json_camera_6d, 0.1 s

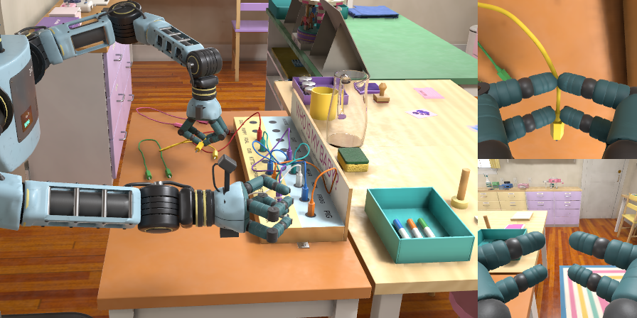R 92 76 959, 100 -2 9, 9 42 -90, 19, tips 19 -18 109, 19 18 109, -19 18 109, -19 -18 109. L -90 -34 1522, -3 91 42, 97 12 -21, 0, tips 19 7 109, 19 -8 109, -19 -9 107, -19 10 107. Base. Camera 696, 2 -91 -42
{"right": {"position": [0.092, 0.076, 0.959], "rotation": [0.020, -0.909, -0.417, 0.091, 0.417, -0.904], "gripper": 0.019, "thumb": [0.019, -0.018, 0.109], "index": [0.019, 0.018, 0.109], "middle": [-0.019, 0.018, 0.109], "ring": [-0.019, -0.018, 0.109]}, "left": {"position": [-0.090, -0.034, 1.522], "rotation": [0.241, -0.406, 0.881, 0.970, 0.125, -0.208], "gripper": 0.000, "thumb": [0.019, 0.007, 0.109], "index": [0.019, -0.008, 0.109], "middle": [-0.019, -0.009, 0.107], "ring": [-0.019, 0.010, 0.107]}, "base": [0.000, 0.000, 0.000]}

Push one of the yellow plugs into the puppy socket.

{"right": {"position": [0.092, 0.076, 0.959], "rotation": [0.020, -0.909, -0.417, 0.091, 0.417, -0.904], "gripper": 0.019, "thumb": [0.019, -0.018, 0.110], "index": [0.019, 0.017, 0.109], "middle": [-0.019, 0.018, 0.109], "ring": [-0.019, -0.019, 0.109]}, "left": {"position": [-0.090, -0.045, 1.518], "rotation": [0.267, -0.399, 0.877, 0.964, 0.124, -0.236], "gripper": 0.000, "thumb": [0.019, 0.004, 0.107], "index": [0.019, -0.002, 0.105], "middle": [-0.019, -0.007, 0.106], "ring": [-0.019, 0.008, 0.106]}, "base": [0.000, 0.000, 0.000]}
